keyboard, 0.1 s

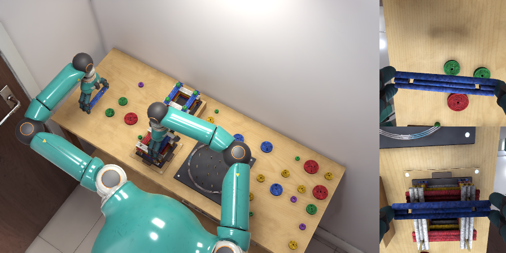R -133 1498 744, 0 100 1, -53 1 -85, 115, tips 0 -68 146, 12 64 147, -12 64 147. L -407 1480 938, -1 100 0, 54 1 84, 115, tips 0 68 145, 12 -64 146, -12 -64 146. Base. Camera 1612, -2 88 48, 100 2 0

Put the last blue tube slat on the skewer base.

R> f3 x15 L> x15
